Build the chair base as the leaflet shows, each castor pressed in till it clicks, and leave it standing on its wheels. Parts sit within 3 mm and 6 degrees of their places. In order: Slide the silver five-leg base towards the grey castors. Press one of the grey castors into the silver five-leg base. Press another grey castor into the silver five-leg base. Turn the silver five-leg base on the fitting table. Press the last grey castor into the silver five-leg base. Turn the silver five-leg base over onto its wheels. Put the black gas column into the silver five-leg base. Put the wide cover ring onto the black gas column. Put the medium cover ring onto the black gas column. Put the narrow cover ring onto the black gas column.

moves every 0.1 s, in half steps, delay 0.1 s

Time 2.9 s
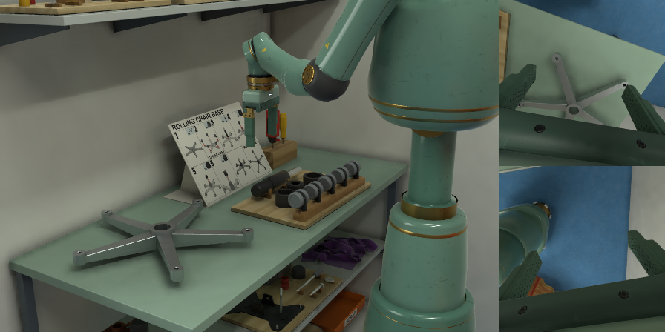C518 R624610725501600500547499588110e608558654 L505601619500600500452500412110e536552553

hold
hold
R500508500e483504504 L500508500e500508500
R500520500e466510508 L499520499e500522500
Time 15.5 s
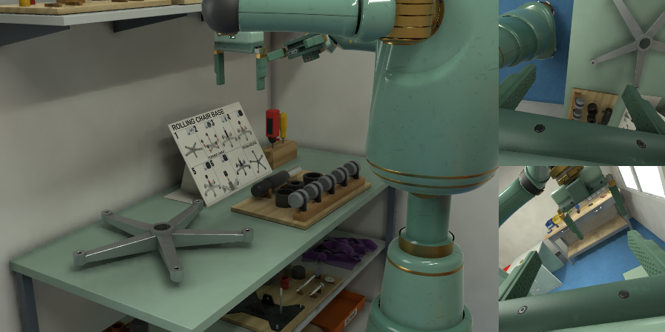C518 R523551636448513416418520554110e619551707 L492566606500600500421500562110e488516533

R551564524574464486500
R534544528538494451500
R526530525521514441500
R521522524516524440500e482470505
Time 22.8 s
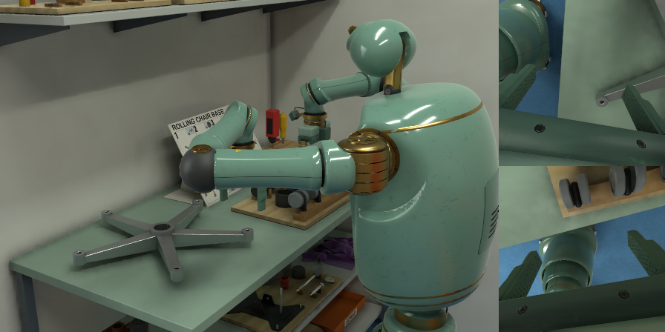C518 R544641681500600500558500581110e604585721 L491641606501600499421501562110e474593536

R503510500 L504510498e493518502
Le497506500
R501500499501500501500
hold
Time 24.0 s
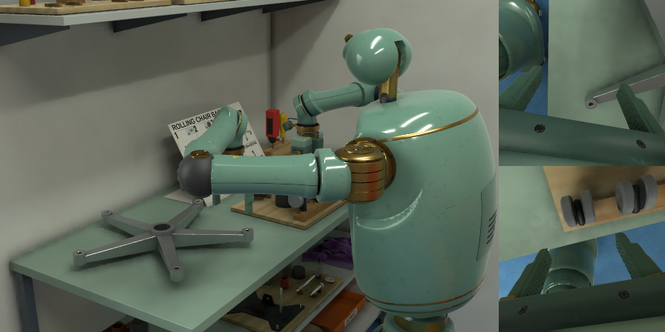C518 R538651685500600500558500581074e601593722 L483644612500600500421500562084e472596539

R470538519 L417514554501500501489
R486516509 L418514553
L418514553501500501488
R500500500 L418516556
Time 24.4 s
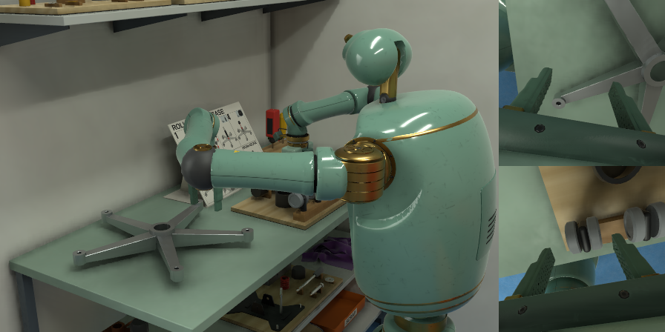C518 R533658689500600500558500582074e596597722 L465648623501600500421501562062e473596549

L418514556501498501490
L420516554
L426514550500500503495
L441512539
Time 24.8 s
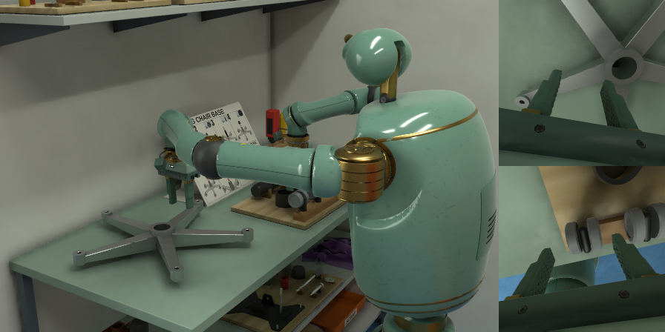C518 R533658689500600500558500582074e596597722 L448651635502600500421502561046e478596566

L458508529
L477504517
hold
L497500500
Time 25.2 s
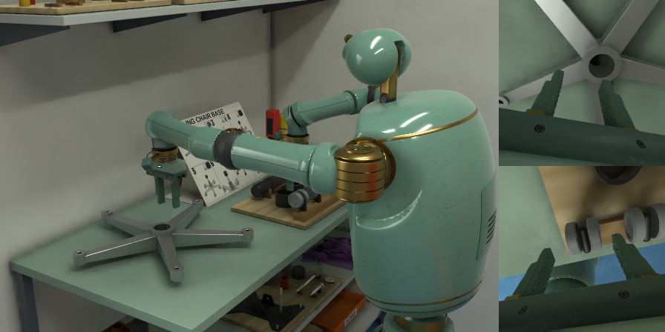C518 R533658689500600500558500582074e596597722 L441652640501600500421501562046e488597585

hold
R501500499 L500502500
R501510499499500499500e499512501 L501512501e490510494
R500528500e495532506 L500528500e475522483
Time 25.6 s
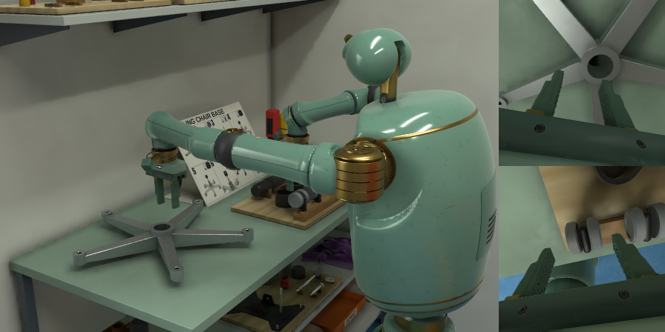C518 R533658689500600500558500582074e597597722 L441652640500600500421500561046e488597585

R499542501e493546507 L497542500e465532477
R500544500e495548509 L500544500e462532474
R501534499e498542509 L503532500e464524474
Re499528507 Le475510480
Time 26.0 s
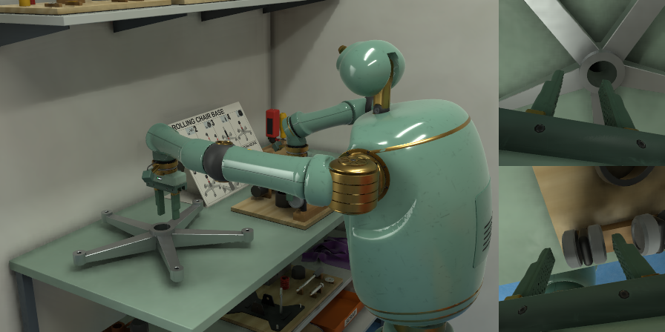C518 R532667689501600499558500582074e596606723 L440662640500600499421500561046e482603581

L503498497
hold
hold
hold
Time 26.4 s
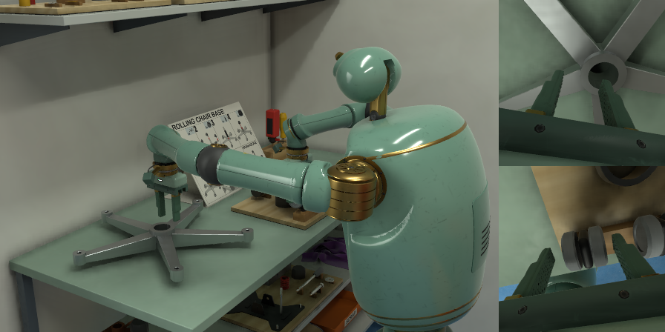C518 R533668689500600499558500582074e595609724 L441662640500600500421500561046e478604578

L501504501
L501516501
R503500500 L503532503501502499500
R506508500501500501500 L502552504
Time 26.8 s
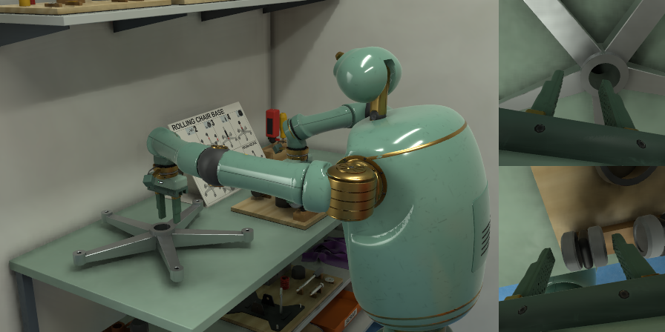C518 R533668689501600499558500582074e595609724 L441664640500600500421500562046e479605578

R507518501 L502564504
R507524501 L501562501
R506526500 L501552499
R503520500 L501538499
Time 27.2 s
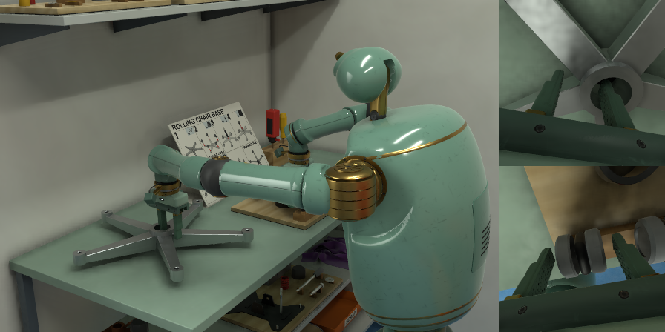C518 R534672689500600500558500582074e596611724 L441677641501600500422501562046e480612580

R501512499 L500522500
L500510500
hold
hold
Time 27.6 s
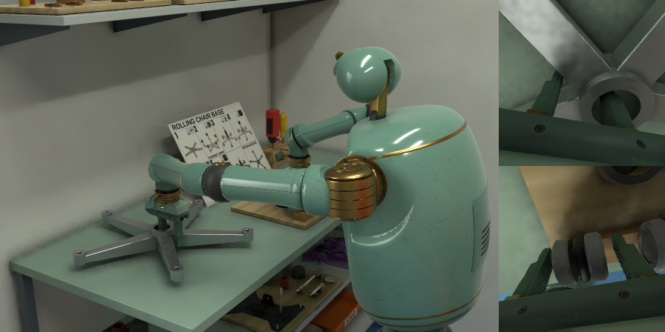C518 R534675689500600500558500582074e596612724 L441682641501600500422501562046e481615581

R500500500500500500460 L501498499500500500460
R500500500500500500460 L501498499500500500460
R501500499500500500460 L500498500500500500460
R501498499501500501490
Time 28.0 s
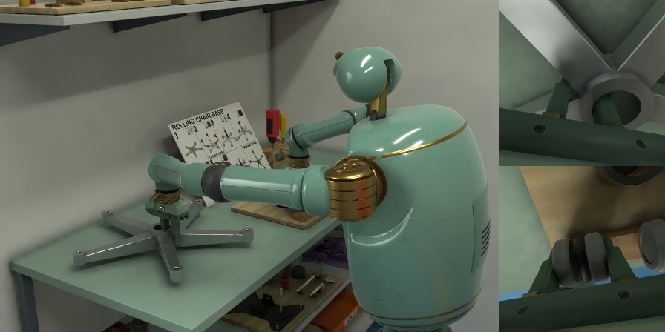C518 R534675689500600500558500582048e596612724 L441682640501600500422501562026e481615581

R501500499500500500490 L501498501
R500500500500500500490
hold
hold
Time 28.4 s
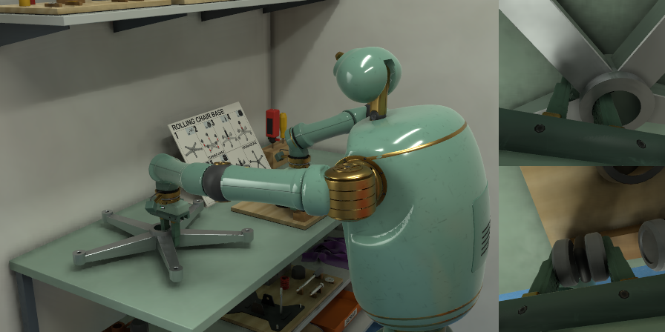C518 R534675689500600500558500582048e596612724 L441681640501600500422501562026e481615581

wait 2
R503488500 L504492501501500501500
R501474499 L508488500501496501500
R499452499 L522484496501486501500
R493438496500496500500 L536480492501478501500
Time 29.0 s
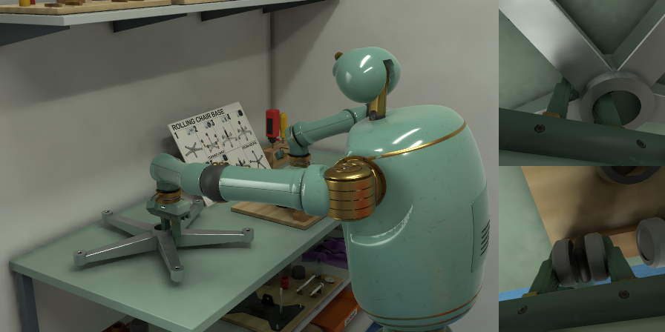C518 R534672689500600500558500582048e597611724 L441682640500600499421500561026e480615580

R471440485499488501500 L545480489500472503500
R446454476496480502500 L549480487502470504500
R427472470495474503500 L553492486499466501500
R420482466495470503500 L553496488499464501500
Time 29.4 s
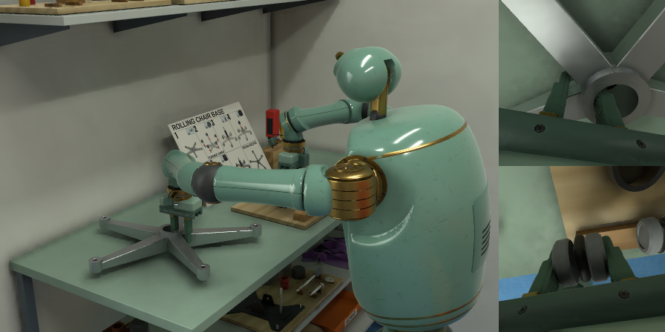C518 R527661686499600499551501586048e590606723 L450679638498600499410498544032e475613571

R420490466496468504500 L553498488499464501500
R424494468495470506500 L552498487497466503500
R439498475496478504500 L550498489497466503500
R459498483497484503500 L550500489497466503500
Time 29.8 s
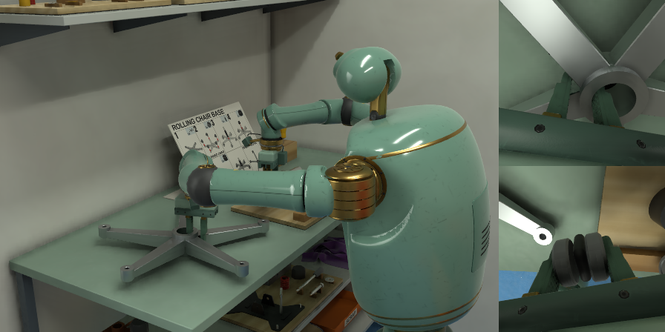C518 R510659680498600494530506595048e574607719 L460679636496600497402497518025e473612566

R481498491 L549500487497468503500
L548502489497470503500
L541504491496476502500
L532508491494482500500
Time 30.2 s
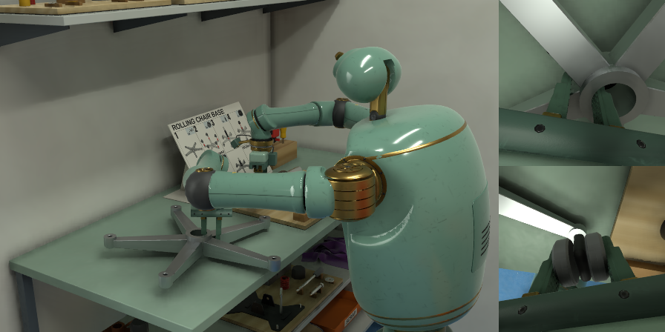C518 R505659677498600493523507597048e569608716 L470679634494600496401494491025e473614564

L521512492496490499500
L512516495496496499500
L507518495
hold
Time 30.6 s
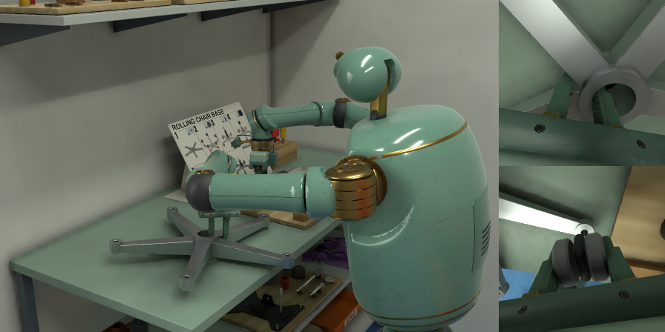C518 R505659677498600493523507597048e569608717 L474679633494600496402493481025e473614563

hold
L505512494498502496500
L504506493502502491500
L502500494504500490500
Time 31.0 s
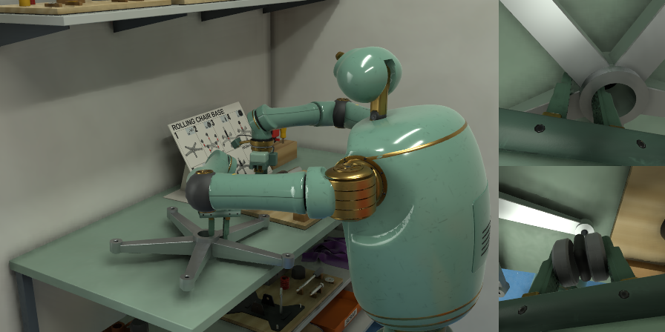C518 R505659677498600493524507597048e569608717 L474679633494600497402494481025e472615563

L501494496504500493517
L500492497504500498500
hold
L500500500
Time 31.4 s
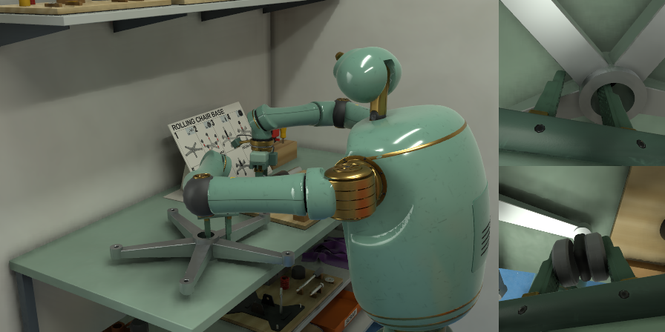C518 R505659678498600493524507597048e569608717 L474678633500600500402500481042e472616560

hold
L500506500
L501510499
L501514499
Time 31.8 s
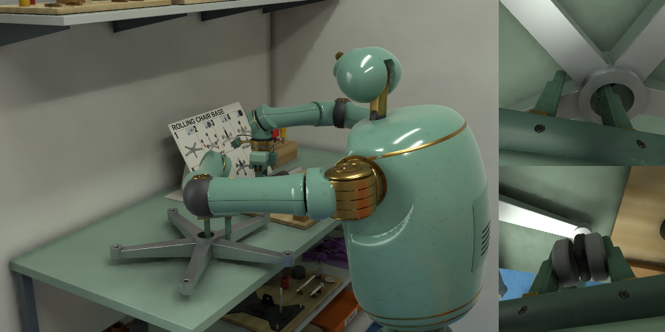C518 R505659678498600493524507597048e569608717 L474679633500600500402500481042e472616560

L501512499
L501508499
hold
hold
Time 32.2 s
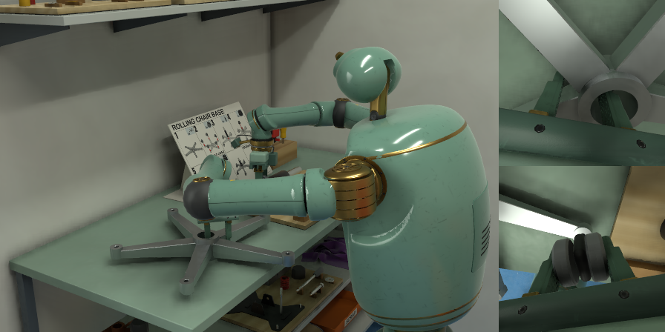C518 R505659678498600493524507597048e569608717 L474681632500600500402500481042e472618560

L500498500500500500460
L500498500500500500460
L500498500500500500472
hold
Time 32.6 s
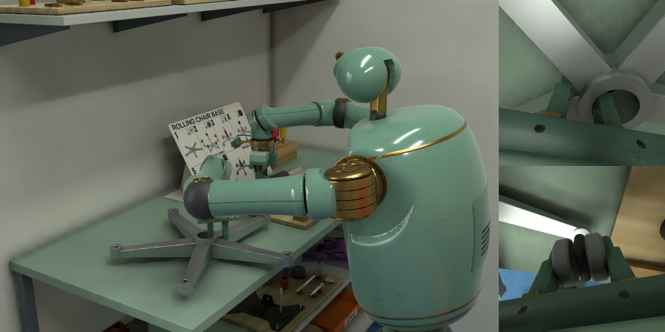C518 R505659678498600493524507597048e569608717 L474681633500600500402500482026e472618560

hold
L501498499499500501500
L501498499497498503500
L503498500495498506500
L504498501492498509500
